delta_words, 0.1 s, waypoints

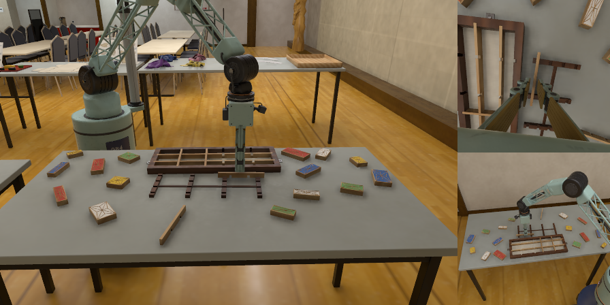R 38 525 1074, 0 100 0, -1 0 -100, 22. Base. Camera 585, 0 41 91, 100 0 0

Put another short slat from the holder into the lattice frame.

R right 2 down 15 near 2 B500500500
